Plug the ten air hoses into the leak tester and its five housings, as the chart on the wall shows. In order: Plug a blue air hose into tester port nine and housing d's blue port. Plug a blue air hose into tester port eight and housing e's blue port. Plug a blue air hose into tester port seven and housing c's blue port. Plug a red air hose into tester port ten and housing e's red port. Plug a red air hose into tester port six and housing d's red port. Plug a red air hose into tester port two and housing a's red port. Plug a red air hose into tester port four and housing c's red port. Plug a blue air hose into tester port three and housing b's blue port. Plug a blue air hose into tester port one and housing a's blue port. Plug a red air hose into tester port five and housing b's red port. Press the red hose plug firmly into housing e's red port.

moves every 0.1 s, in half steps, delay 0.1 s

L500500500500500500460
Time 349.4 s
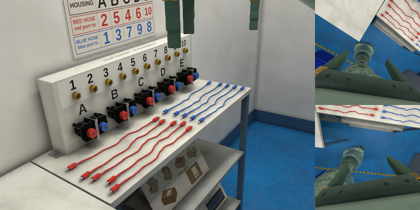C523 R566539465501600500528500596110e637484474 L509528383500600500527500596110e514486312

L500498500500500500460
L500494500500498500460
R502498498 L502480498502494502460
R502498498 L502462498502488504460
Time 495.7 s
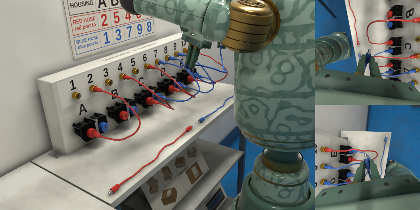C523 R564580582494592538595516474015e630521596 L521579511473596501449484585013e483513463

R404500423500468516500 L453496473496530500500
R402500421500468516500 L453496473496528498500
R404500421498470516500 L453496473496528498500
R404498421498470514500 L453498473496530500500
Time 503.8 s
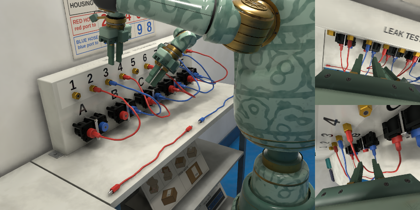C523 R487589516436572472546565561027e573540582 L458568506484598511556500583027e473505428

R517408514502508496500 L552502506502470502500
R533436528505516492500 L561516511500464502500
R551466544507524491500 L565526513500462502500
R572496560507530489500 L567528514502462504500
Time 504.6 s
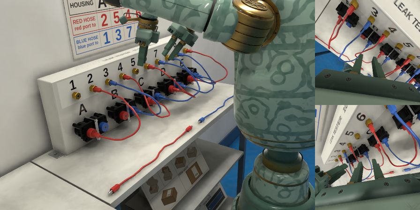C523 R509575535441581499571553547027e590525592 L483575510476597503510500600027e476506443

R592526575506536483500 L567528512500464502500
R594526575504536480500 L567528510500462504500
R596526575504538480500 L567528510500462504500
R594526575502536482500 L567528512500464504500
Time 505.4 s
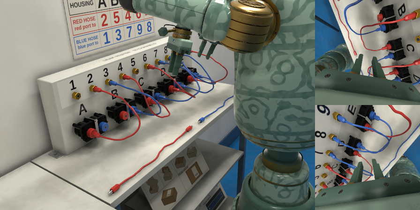C523 R548586566469592525595531504027e622525597 L511587515474596487457500590027e486514467

R597526571496536481500 L567528510498464504500
R597524569496536481500 L567526510498464502500
R597524569494538483500 L565528509498464502500
R595524567494538483500 L563530509498466502500
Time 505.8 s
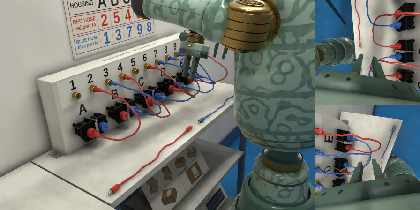C523 R568591580488595527596519478027e642528594 L525593517476595479434500575027e494521478

R595524567492536483500 L555536508500470502500e529548531
R595524565492536485500 L542544507500478502500
R588530560491534487500 L526554503500486500500
R577542551491530489500 L514564502500494500500
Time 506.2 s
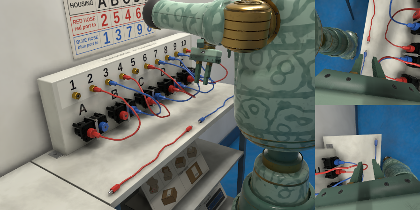C523 R586596594504597522588508453027e657531588 L535601519479594473421500561027e499530484

R560560541493522491500 L506570501500498500500
R537580526497514494500 L502572502
R519594514500508496500 L498572500
R508602505 L498570498
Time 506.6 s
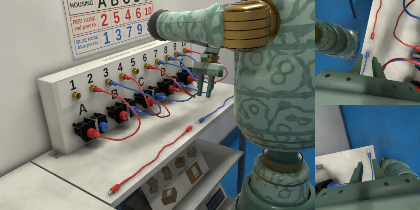C523 R597610601512598517581500441027e658533587 L536616519479594472420500560027e502540485

R502596500 L500562500
R500578498e464508518 L502550500
R500556498 L500536500
R500528500 L500518500
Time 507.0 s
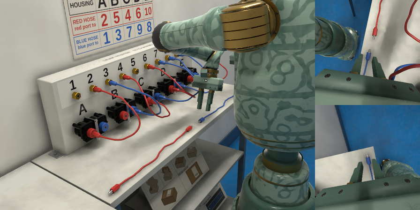C523 R597628601513598517580500440027e651535591 L536629519479594472420500560027e504548485

R500512498 L500506498
hold
R500500500
L500500500
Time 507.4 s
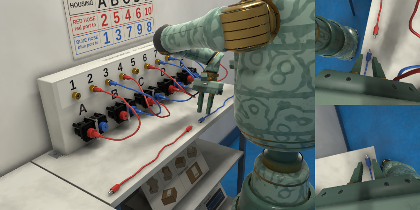C523 R597631601512598517580500440027e650536591 L536630519479594473420500560027e504548485

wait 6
R498500500
hold
hold
hold
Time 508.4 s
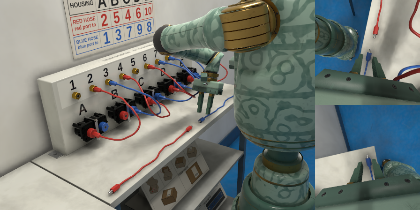C523 R597631602512598517580500440027e650536591 L536630519479594473420500560027e504548485

R500500498 L500502500
R500504496 L498506500
R501516494 L496516500
R499526494 L494526501
R496532496 L494534501e507528495
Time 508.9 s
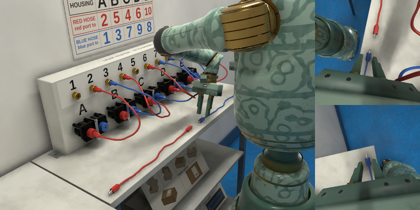C523 R597634601512598517580500440027e648537592 L535634520479594473420500560027e505550485

R496530498 L496532502
R500522498 L496522502
R500510498 L498512500
hold
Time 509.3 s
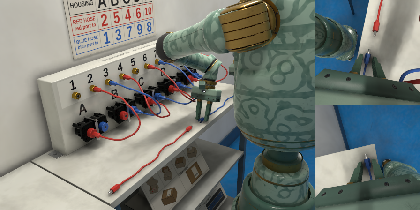C523 R596639600512598517580500440027e645538593 L535639520479594473420500560027e506554484

R500500500
hold
R500500500500500500473 L500500500500498500473
hold
hold
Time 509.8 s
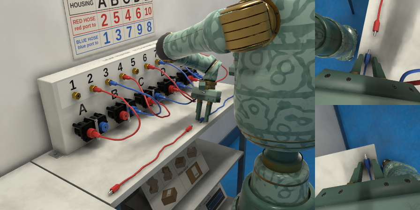C523 R597639600512598517580500440016e645538593 L534639520479594473419499559016e506554484

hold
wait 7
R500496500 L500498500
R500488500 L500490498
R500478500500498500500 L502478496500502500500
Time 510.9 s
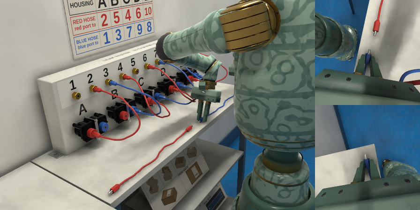C523 R596638600512598517580500440015e645538593 L535638520480594473419500559015e506554484

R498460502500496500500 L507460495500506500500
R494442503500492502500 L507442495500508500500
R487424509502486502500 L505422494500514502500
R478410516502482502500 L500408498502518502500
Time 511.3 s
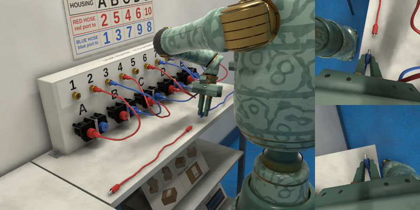C523 R596629601510598517583501444015e651535591 L536629519478594474422499563016e503545485

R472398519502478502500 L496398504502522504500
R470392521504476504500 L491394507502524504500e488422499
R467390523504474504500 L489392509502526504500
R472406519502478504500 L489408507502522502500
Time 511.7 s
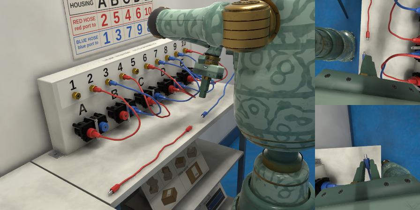C523 R590610605505598520590505456015e656533588 L535610520473594480432496573000e501533485

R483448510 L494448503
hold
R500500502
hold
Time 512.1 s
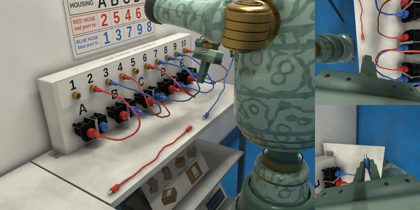C523 R587598607501598522594507465015e657531588 L533598521470594483440495580000e499524484

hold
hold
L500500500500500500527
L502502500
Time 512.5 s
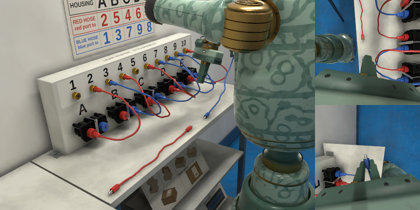C523 R587598608501598522593507465015e657531588 L533598521470594483439495579000e500524484

L504508500500498498500
L512526503502492496500
L519546508503486494500
L529570513503480492500
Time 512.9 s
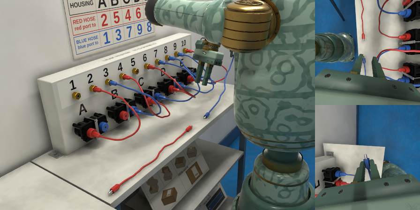C523 R587598608501598522593507465015e657531588 L535602522473595483436496577027e500528485

L536588520505474489500
L534596522507472489500
L526592521507472489500
L512574517507480491500
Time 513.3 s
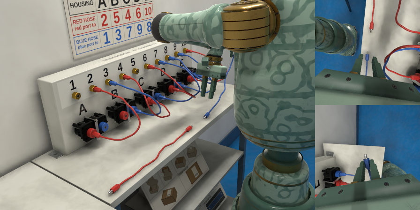C523 R587598608501598522593507465015e657531588 L541621526483597481423499564027e505545486

L500552514505486494500
L495528509504492496500
L497512506
L498502502
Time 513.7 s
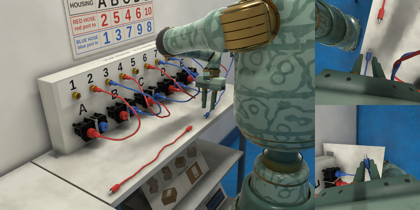C523 R587598608501598522593507465015e657531588 L542630528488598483418500557027e506551485

hold
L500498500500500500500
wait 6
L500502498
L500506498
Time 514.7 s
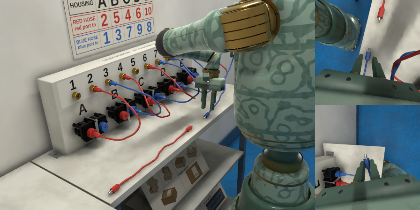C523 R587598608501598522593507465015e657531588 L542630529488598483418500557027e506551485

L500518500
L498528502e508526497
L498536502
L498534500500498500500
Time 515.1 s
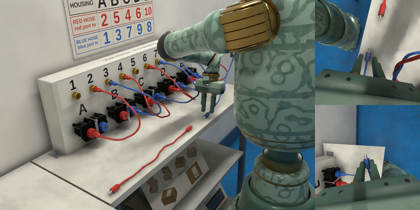C523 R587598608501598522593506465015e657531588 L541636529488598483418500557027e507555485

L498524500
hold
L500502500
hold
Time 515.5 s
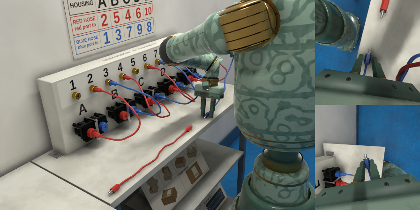C523 R587598608501598522593507465015e657531588 L541639529488598483417500556027e508557485

L500500498500500500473
hold
hold
hold
L500500500
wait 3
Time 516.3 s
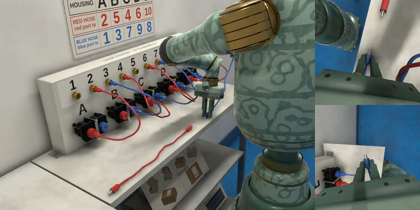C523 R587598608501598522593507465015e657531588 L541639529488598483417500556015e508557485

L500496500
L502490498
L502482498
L504474496
R500496498 L507466493
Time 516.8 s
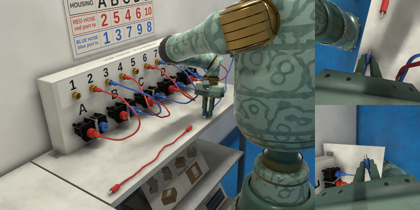C523 R587598608501598522593507465015e657531588 L542637529488598483417500556015e507555485

R500492498 L509462491
R500484500 L511462491
R500470500 L511454493
R498456498 L507442493
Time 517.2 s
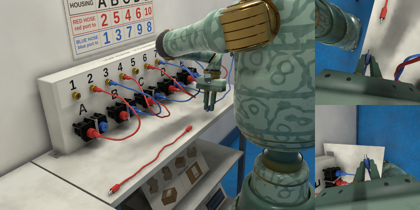C523 R587597608501598522594507465015e657531588 L543630528488598483417500556015e506551485

R495446489 L499428494
R488440481 L489418493
R474448461 L471420489
R461462439 L457428485500502500500
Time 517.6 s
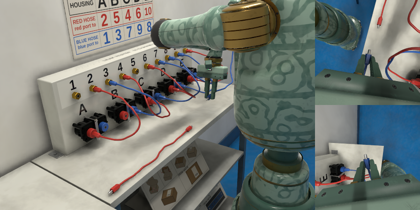C523 R585585605501598522594507465015e656529589 L542613526488598483417500556015e500539484

R447478420500496500500 L442436479500506500500e455456467
R440488407500492502500 L432444474500510502500
R437494400500484504500 L428448474500518504500
R435496398499478506500e415478523 L428450476499526506500
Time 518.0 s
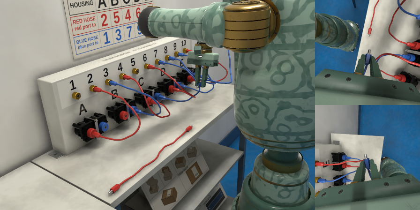C523 R574581588500597523595507469015e642526594 L530600522487598484420499560015e490529476

R433498398499474506500e405474520 L426450476499532508500
R433496400499472508500e400480513 L426448476501536508500
R431496396499470508500 L426448476501538508500
R433496396499468508500 L428448478501536506500
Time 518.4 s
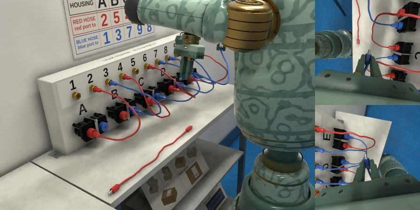C523 R561580567492597523599511487015e620521597 L515590517479597489437495578015e483517465

R433496398499468508500 L428448478501536506500
R433496398497470508500 L428448478503536506500
R431496394497470508500 L428448478505536509500
R433496396497470508500 L430448478505536507500
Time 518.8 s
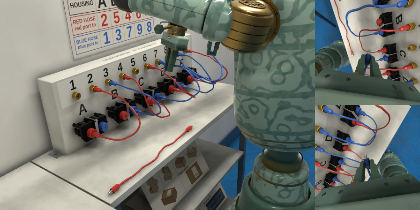C523 R547579546483596520598516509015e595519593 L499579512473596498461491591015e478507451

R433494396497468508500 L428448478503536506500
R433496398497470508500 L430448478503536506500
R433496396497470508500 L432448478505536507500
R433496396497468508500 L430448478506536505500
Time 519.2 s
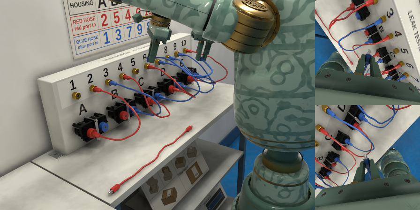C523 R533579525475596515593520530015e573518581 L484568508469595509487487598015e476502434

R433494394495468508500e423512435 L430448478506536505500
R435494396495470508500 L432448478508536505500
R435496398495470508500 L434448481508536505500
R437498400495470508500 L434452481506536503500
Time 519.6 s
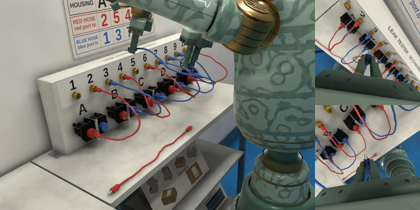C523 R520578504468595506584525549015e558520567 L470558503471593522514482597015e475501418

R442510409495468508500 L440468481506536503500
R452528424495468508500 L451492485508536503500
R466558448495470508500e481556476 L469532492508536503500
R479582470493472507500 L484568498508534501500
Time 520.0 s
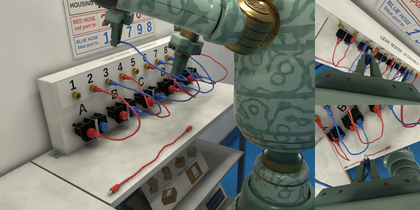C523 R509582486464593496570529565015e550526556 L458553500477591533539477589015e474506409

R489600487495474506500 L496594502506530501500
R496604496496480504500 L502600502504524500500
R500590500498486504500 L504586500504514500500
R500568502 L504564500502506500500
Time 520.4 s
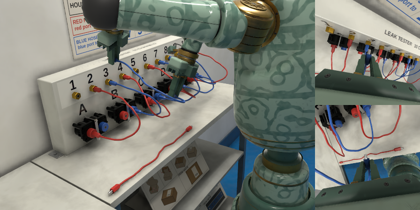C523 R507602482463592487558534574015e551540557 L457573500484590540556475579015e472517406

R500540502 L502538500
R502520500 L502518498500502500500
hold
hold
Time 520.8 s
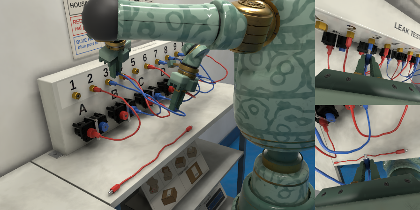C523 R507609483462592486556534575015e552543557 L457580500485590541558474577015e471520406

L500498500
hold
hold
hold
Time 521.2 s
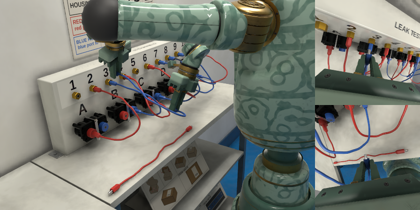C523 R507609483463592486556534575015e552543557 L457580500485590541558474577015e471520406

hold
B500503500
B500511500
L500500498 B500523500
B500533500
B501541499
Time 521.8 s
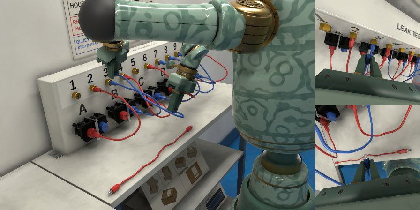C523 R503609478462592486556535575015e547543550 L453579495484590541558475577015e466520399

B501545499
B501546499
B500541500
B500535500
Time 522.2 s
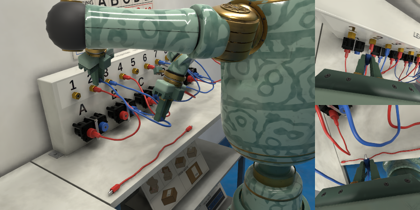C523 R492609463463592486556534575015e536543535 L442580480485590541558474577015e455520385

B500525500
B500512500
hold
R504498504
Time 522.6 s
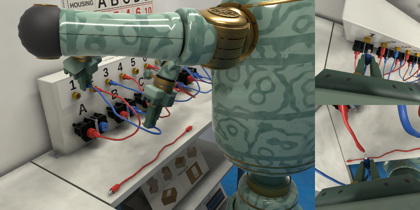C523 R487609456463592487557534575015e532543530 L437580473485590542558474577015e451520379

hold
hold
hold
hold
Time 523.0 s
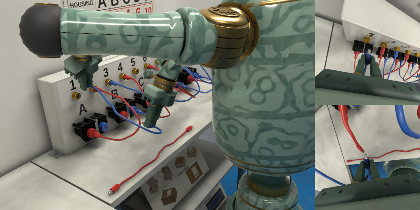C523 R487609456463592486556534575015e532543530 L437580473485590541558474577015e451520379

hold
hold
hold
hold
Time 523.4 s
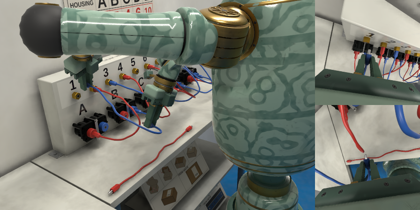C523 R487609456463592486556534575015e532543530 L437580474485590541558474577015e451520380

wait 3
R500496500 L500496500
R500488500 L502490500
R500470500 L502474500
R496450500 L502456500
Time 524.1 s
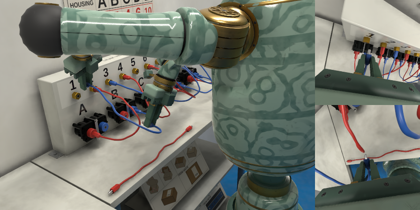C523 R487608457463592486556534575015e532542531 L437579474485590541558474577015e451519379

R481432504 L500432498
R465422510 L500416498
R440426517 L500408500
R419438523 L500414500
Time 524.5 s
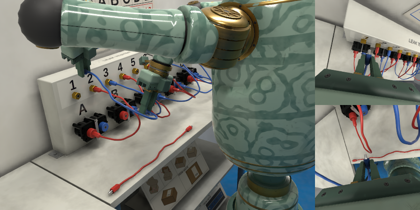C523 R481594458463592486556534575015e531532531 L437564473485590542558474577015e453512379

R404448528 L499438494
R402456529e487490474 L497472490
R413478526500498502500 L492516481500498500500
R427504522 L489554477
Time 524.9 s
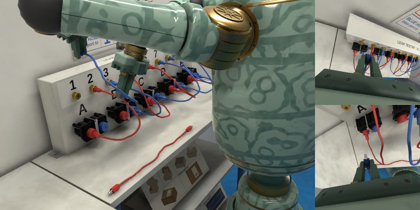C523 R462584464463592486556534575015e528529526 L436554472485590541558474577015e454510377

R450544517 L487580472
R473578511 L489588477
R491602511 L493588489
R502608514 L500584504
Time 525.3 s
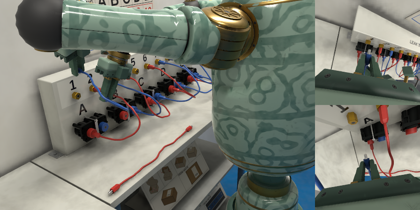C523 R452595467463592486556534576015e527538522 L434570467485590541557474578015e453519373

R511606523 L509580523e489526527
R516596534 L514572536e488520539
R512576534 L512556536
R507556527 L507542529
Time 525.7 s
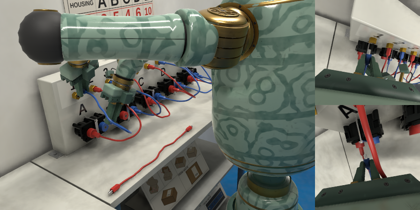C523 R454616472463592486556535576015e530549524 L435587472485590541557474578015e451524380

R502532514 L502524516
R499516506 L499510508
R500506500500500498500
hold
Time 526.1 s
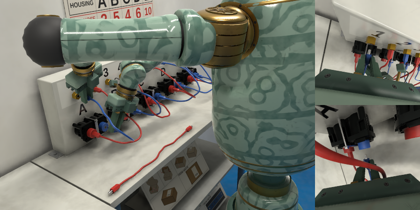C523 R454622475462592486556535576015e531552524 L435592476484590541558474578015e450525383

hold
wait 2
R498498504 L498500502
R495498506 L494500503
R493500509 L489500505
